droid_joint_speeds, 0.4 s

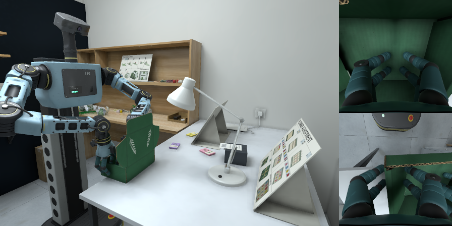R joints 55 40 -85 106 63 -73 -26, 395 -93 782, 0 15 -99, -4 99 15, 36, tips 19 -27 130, 19 25 130, -19 25 130, -19 -27 131. L joints 57 21 -86 85 60 -81 -22, 435 48 761, 0 1 -100, -4 100 1, 23, tips 19 22 130, 19 -17 129, -19 -17 129, -19 17 129. Torso joints 703. Base. Camera 1018 -640 1212, -48 85 -21, 87 49 1

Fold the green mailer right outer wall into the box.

[0.01, -0.07, -0.06, -0.05, -0.08, -0.10, 0.06, 0.84, 0.000, 0.017, -0.002, 0.000, -0.019, -0.003, 0.000, -0.020, -0.004, 0.000, 0.022, -0.005, 0.00, 0.00, 0.00, 0.00, 0.00, 0.00, 0.00, 0.75, 0.000, 0.000, 0.000, 0.000, 0.000, 0.000, 0.000, 0.000, 0.000, 0.000, 0.000, 0.000, 0.000, 0.000, 0.000, 0.000]
